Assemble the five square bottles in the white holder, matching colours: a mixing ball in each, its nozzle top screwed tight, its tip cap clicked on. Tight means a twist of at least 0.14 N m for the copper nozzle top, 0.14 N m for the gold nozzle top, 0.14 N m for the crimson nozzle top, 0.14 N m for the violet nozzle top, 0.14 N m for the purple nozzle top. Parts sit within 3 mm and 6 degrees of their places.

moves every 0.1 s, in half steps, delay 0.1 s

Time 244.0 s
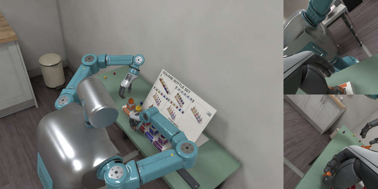C541 R507764480500600500442500581004t516538623i524557625m507557625e560711400 L490742528501600500554499584044t515483624i524423626m507424625e437702543

R491416544t501508498m499495498e478462538 L421538562500464500500
R490418560e470464550 L421540562500464500500
R488424573e459466561 L423540559498464502500
R485434582e451472569 L423538559500464502500
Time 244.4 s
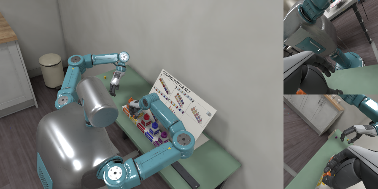C541 R506746489500600500442500581004t516538624i524557625m506556625e555703408 L473750541501600500530499595044t515483624i524423626m507424625e417707546

R484444588t501509497i499494498e441478575 L425536561500464500500
R484456590500500500500e433476572 L428534556500468500500
R486470585e428480569 L435528549500472502500
R491490570e438494557 L452520538500478502500
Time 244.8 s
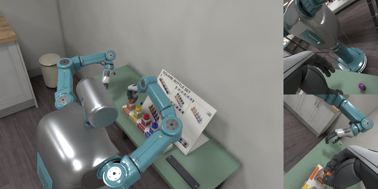C541 R502734507500600499442500581003t516538624i524557625m506556625e543697423 L457757553500600500504500600044t515483624i524423626m507424625e401712545

R494512552e458508537 L466514526500484500500
R499524529 L484506513
R500524512 L495502505
R501516504
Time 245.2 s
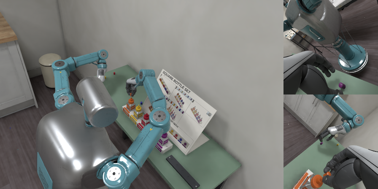C541 R500735519500600499441501581003t516538624i524557625m506556625e533698432 L449761559500600500492500600044t515483624i524423626m507424625e395714543

hold
hold
L500498500500498500500
hold
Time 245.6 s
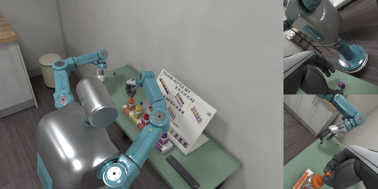C541 R500737519500600500442500581003t516538624i524557625m506556625e533699433 L449761559500600500492500600044t515483624i524423626m507424625e395714543

hold
R502500500502500500500
R504502497507500503500
R505506495511500506500
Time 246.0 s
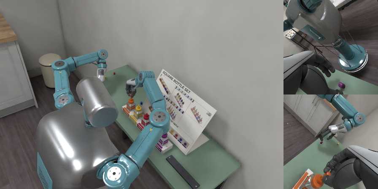C541 R501737519500600501442499581003t516538624i524557625m506556625e534699432 L449761560500600500491500600044t515483624i524423626m507424625e395714543

R503508495
R502510498
R500510500
R500512500
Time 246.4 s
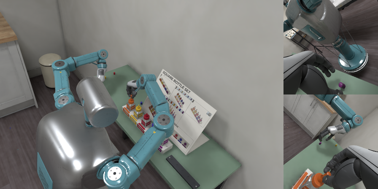C541 R501738519497600505442494581003t516538624i524557625m506556625e537701430 L449761559500600500491500600044t515483624i524423626m507424625e395714543

R500512500
R500510500
R500506500
hold
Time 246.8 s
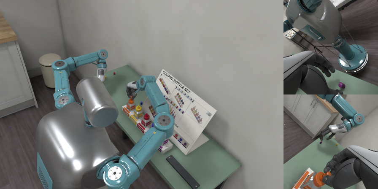C541 R501741519497600505442494581003t516538624i524557625m506556625e538702430 L449761560500600500491500600044t515483624i524423626m507424625e395714543

hold
R500502500t500511496m500494497
Rt501514495i498493498m500493497
R500504500i498492498
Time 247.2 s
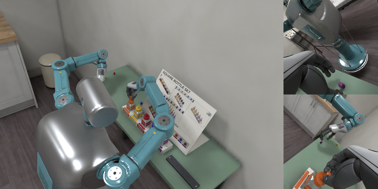C541 R501741519497600505442494581003t515538624i524557625m506556624e538702430 L449761559500600500491500600044t515483624i524423626m507424625e395714543

R500506500
R500512500
R500516500500500500500
hold
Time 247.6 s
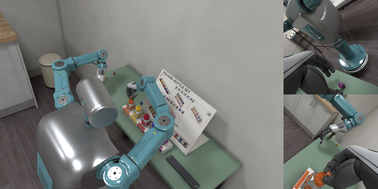C541 R501742519497600506442494581002t515538624i523556625m506555624e538703430 L449760559500600500491500600044t515483624i524423626m507424625e395714543

hold
R500506500
R500502500
R500502500
hold
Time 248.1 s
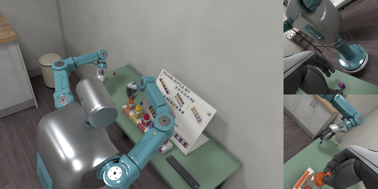C541 R501742519497600506442494581003t515538624i524556625m506556625e538703430 L449761559500600500491500600044t515483624i524423626m507424625e395714543

hold
L500502500t500493500i500506500m500504500
L500504500
L502514500t500494500i500506500m500504500
L502524500t500495500i500506500m500504500
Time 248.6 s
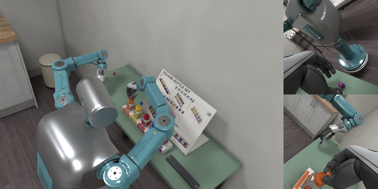C541 R501741519497600506442494581003t515538624i524556625m506556625e538703430 L449761559500600500491500600034t515477624i524429626m507428625e395714543

L502530502m500504500
L500530502500498502500t500499499i499502499m500501500
L500526500t500494499i499503499m500503500
L500518500t500499500i500501500m499500500
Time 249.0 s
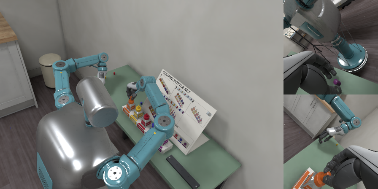C541 R501741519497600506442494581003t515538624i524556625m506556625e538703430 L449767560499600500490500600026t515473624i524434625m507431625e395715543

L500510500t500496500i500502500m500502500
Lt500502500i500499500
Lt500502500
hold
Rt501510497i499494498m500495498 Lt500498500i500501500m500502500
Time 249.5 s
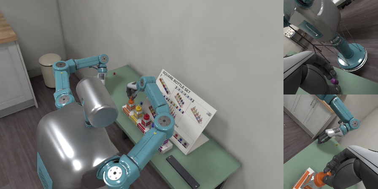C541 R501741519497600506442494581003t515538624i524556625m506556625e538703430 L449769559499600500490500600024t515472624i524434625m507433625e395716543

R500502500t500503499i500498499m500498499 Lt500496500i500503500m500504500
Rt500499500i500501500m500501500 L500502500m500504500
R500502500t500499500 Lt500497500i500504500m500504500
Rt500499500i499502500m500502500 Lt500497500m500504500
Rt500498500i500502500m500503500 Lt500497500i500504500m500505500
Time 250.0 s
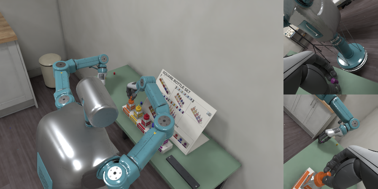C541 R501741519497600505442494581006t515536624i524558625m506557625e538703430 L449769559499600500490500600016t515469624i524437625m507438625e395716543

R500498500t500494500i500507500m500507500 Lt500497500i500504500m500505500
R500486500t500493500i500508500m500508500 Lt500497500i500504500
R502474498i500505500m500505500 L500498500t499497500i500503500
R508462485i500501500 L502486500t499500500i500499500
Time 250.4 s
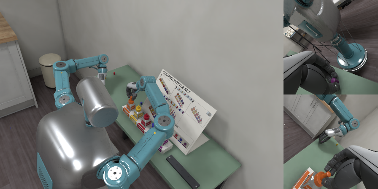C541 R501740519497600505442494581017t515531624i524564625m506563625e538702430 L449769559499600500490500600008t516466624i524442625m507443625e395716543

R516456465e522470472 L504472497t500496498i500501499m499503498
R528460437e544470446 L510456488t501491497i499503499m499505498
R539472415498498498500e557480428 L520446476t501493498m500503499
R545482403e561490415 L538442459t500496499i500502499
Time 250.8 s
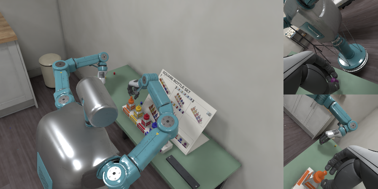C541 R505732509498600505442494581021t515529624i524565625m506565625e546696419 L450762558499600500490500600005t516463623i523443625m506444625e395714543

R546490399m500500501e558496409 L554444445t500496499i500503499m500503499
R546498399e551500406 L562452435
R546502399496498501500e543504406 L566458430t500494498
R546504399 L567464426t501493498i499503499m500504498
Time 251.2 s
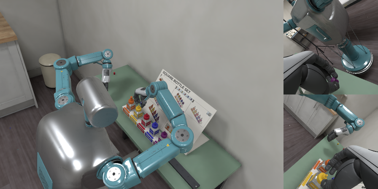C541 R514730490498600505441495581021t515529624i524565625m507565626e555696404 L460752548499600500491499600005t516464624i524443625m506444625e399712544

R544504397496498499500 L569466426500500498500t501492498e544476507
R546508399 L571470425i499504499e552472506
R546508399 L571474425t500491497i499505498m499505498
R546508399 L568476424
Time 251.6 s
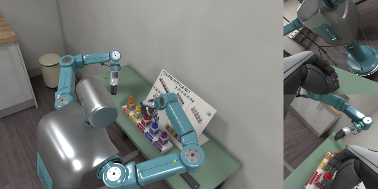C541 R524731469499600503441497580021t515529624i524565625m507565626e562699383 L475745532500600501491499600004t516463624i524443625m507445625e409706546

R546510399496498499500e501522398 L570476423
R546512399e492516402 L570478423
R546510399 L571480425e573472490
R546510397 L572482423e575470486
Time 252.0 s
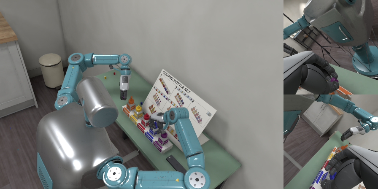C541 R533733447499600502440498580021t515529624i524565625m507565626e562703361 L490740515499600501491499600003t516463623i524443624m506445625e423702545

R546510399496498499500 L572482423
R543512406 L570484423
R539510417 L571486425e582480470
R530508434 L572486423e579478463
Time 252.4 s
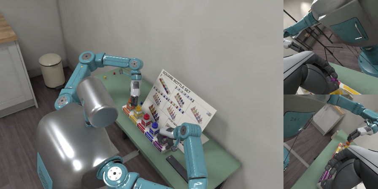C541 R543735426500600501439499580021t515529624i524565625m507565626e557709341 L506736499499600501491499600003t516463623i524443624m506445625e440696541

R521506454 L572486423e580482456
R512504476 L572490423e579488452
L572492423e576488445
L570492423e575490441
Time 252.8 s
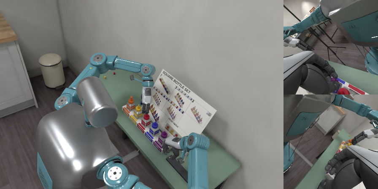C541 R548736415500600501439499579021t515529624i524565625m507565626e552711332 L521733482499600500491500600003t516463623i524443624m506445625e457693532

L570494423e574504435
L569498426e574516433
L566504432e564518433
L554510445e551512439
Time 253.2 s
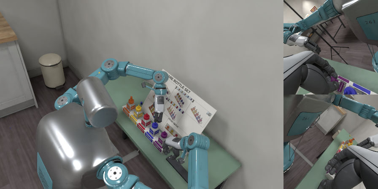C541 R548736415500600500439500579021t515529624i524565625m507565626e552711332 L536732466499600500491500600003t516463623i524443624m506445625e474693518

L539516455e537510451
L522522474
L511524490
L504516499
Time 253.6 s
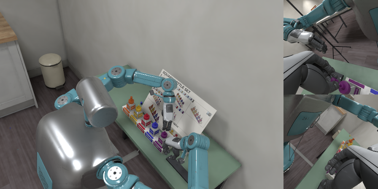C541 R548736415500600500439500579021t515529624i524565625m507565626e552711332 L545735456499600500491500600003t516463623i524443624m506445625e482696507

hold
hold
hold
L498500502496500499500
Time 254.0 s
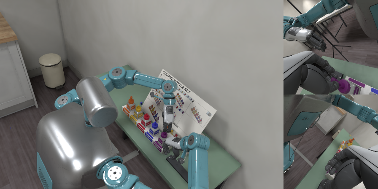C541 R548736415500600500439500579021t515529624i524565625m507565626e552711332 L546737456500600500491500600003t516463623i524443624m506445625e482697507

L499502504488500498500
L501506506485500496500
L501510504491500497500
L500510500
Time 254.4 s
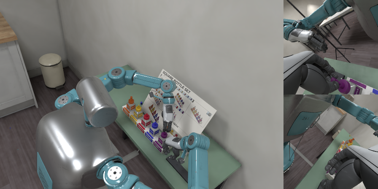C541 R548736415500600500439500579021t515529624i524565625m507565626e552711332 L546738457502600492491508599003t516463623i524443624m506445625e481700511

L500510498
L500512500
L500512502
L500508500
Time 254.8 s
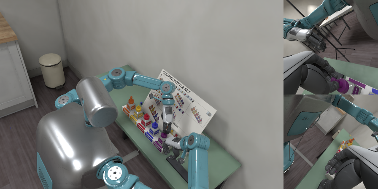C541 R548736415500600500439500579021t515529624i524565625m507565626e552711332 L546740457502600492491508599003t516463623i524443624m506445625e481701511

L500504500
Lt499492497i499505498
hold
hold
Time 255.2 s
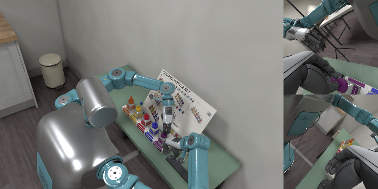C541 R548736415500600500439500579021t515529624i524565625m507565626e552711332 L546741456502600492491508599003t515463623i523444624m506445625e481702511

Lt501487496i499507498m500506497
L500502500t501486496m500507497
L500504500
L500506500
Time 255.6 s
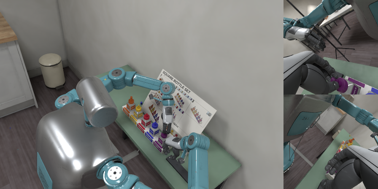C541 R548736415500600500439500579021t515529624i524565625m507565626e552711332 L546741456502600492491508599003t515462624i524444625m506445625e481702512

L500510500
L500514500
L500514500
L500512500500500502500
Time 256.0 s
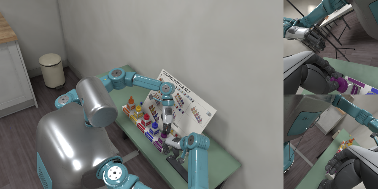C541 R548736415500600500439500579021t515529624i524565625m507565626e552711332 L546742456502600492491508599002t515462624i524444625m506445625e481702512

L500506500
L500502500
L500502500
L500502500
hold
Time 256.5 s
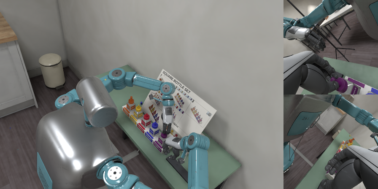C541 R548736415500600500439500579021t515529624i524565625m507565626e552711332 L546741456501600492490508599002t515462624i524444625m506445625e482702512

hold
L500502500t501493498i499504499m500504499
L500500500t500501500i500501500m500501500
Li500499500m500499500
Lt500501500i500498500m500498500
Lt500501500i500497500m500497500
L500498500t500502500i500497500m500497500
L498488500t500508500i500492500m500490500e494486501
L496474503500496500500
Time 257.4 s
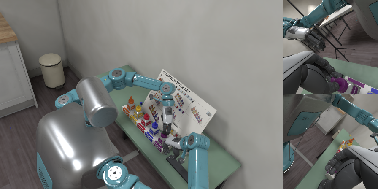C541 R548736415500600500439500579021t515529624i524565625m507565626e552711332 L546741456501600492490508599009t515465624i524441625m506442625e482702511

L486460512500484500500m500494500
L476450524500472500500
L464450538500464500500
Re500498500 L457456548502462500500e426454557
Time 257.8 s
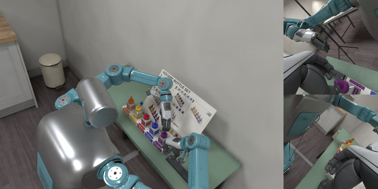C541 R548736415500600500439500579021t515529624i524565625m507565626e552711332 L543733459502600493480508598023t515472624i524434625m506433625e476696516

L452464553502462502500e418456554
L450472555500462502500e417462548
L451480559500462502500
L452484563500462502500
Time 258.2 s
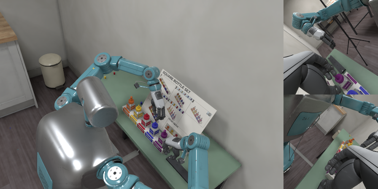C541 R548736415500600500439499579021t515529624i524565625m507565626e552711332 L533726470504600495453506588024t515472624i524434625m506433625e460687528

L452490563500462502500
L452494565500462502500e413482527
L452496565502462502500
L454500566502462502500
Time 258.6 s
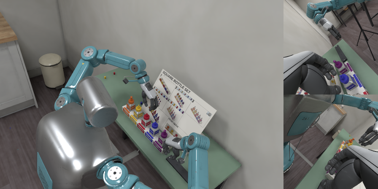C541 R548736415500600500439500579021t515529624i524565625m507565626e552711332 L523723484504600496430506571024t515472624i524434625m506433625e441683535

L456504566500462502500
L458508568500460502500e427500510
L460510567502462502500e432500505
L462514567502462502500e438508504
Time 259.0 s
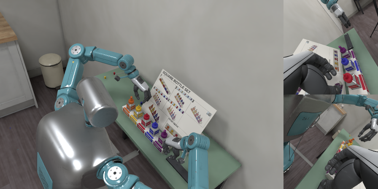C541 R548736415500600500439500579021t515529624i524565625m507565626e552711332 L513724498505600498412505547024t515472624i524434625m506433625e424683538

L467520570501462504500e446518507
L471522570501462504500e455530511
L475526569500462502500
L481534568500462502500
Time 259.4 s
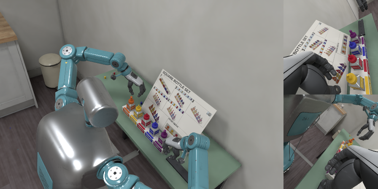C541 R548736415500600500439500579021t515529624i524565625m507565626e552711332 L506728513503600499402503521024t515472624i524434625m506433625e412687540

L491542566500462502500
L502546561502460502500e493526509
L513552553502460502500
L522556547500462502500
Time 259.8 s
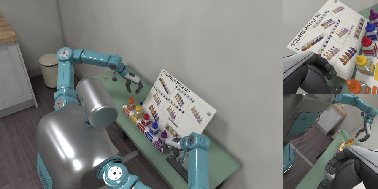C541 R548736415500600500439500579021t515529624i524565625m507565626e552711332 L503736527502600500400502492024t515472624i524434625m506433625e408693542

L531560538500462502500
L537562528500462502500
L540564522500462500500
L539562518500462500500
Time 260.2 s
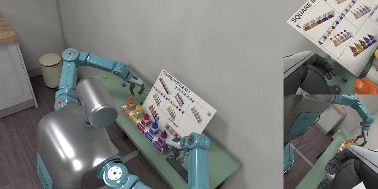C541 R548736415500600500439500579021t515529624i524565625m507565626e552711332 L509749535500600500407500464024t515472624i524434625m506433625e415694543

L534552511502468500500e560496496
L525540506502476500500e548500496
L512522502500488500500e526502498
L504508501
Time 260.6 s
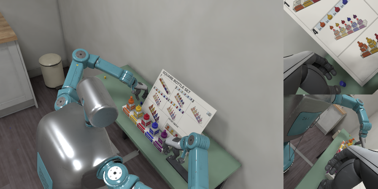C541 R548736415500600500439500579021t515529624i524565625m507565626e552711332 L517760538500600500418500443024t515472624i524434625m506433625e427694543

hold
hold
L500520500
L500538500
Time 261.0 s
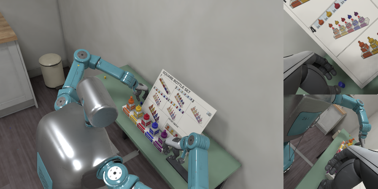C541 R548736415500600500439500579021t515529624i524565625m507565626e552711332 L517761538500600500418500442024t515472624i524434625m506433625e428694543

L500540500
L502532500
L500518500
hold
